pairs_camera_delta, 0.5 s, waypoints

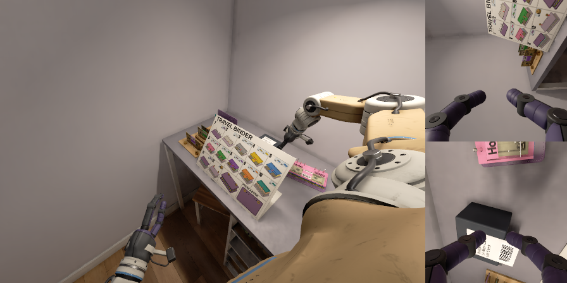R 357 17 815, -2 48 88, -68 64 -36, 23, tips 0 -20 146, 0 20 147. L -152 180 475, 15 -62 77, 0 78 63, 24, tips 0 21 146, 0 -20 146. Base. Head -40 39. Camera 669, 0 -78 -63

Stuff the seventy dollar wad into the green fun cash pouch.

R: position x=+0 y=+0 z=+0 grip=+1 thumb thumb_x=+0 thumb_y=+0 thumb_z=+0 index index_x=+0 index_y=+0 index_z=+0 | L: position x=+0 y=+0 z=-1 grip=+1 thumb thumb_x=+0 thumb_y=+1 thumb_z=+0 index index_x=+0 index_y=+0 index_z=+0 | base forward=+104 left=-29 turn_left=-0.1 | head pan=+0.1 tilt=+0.0
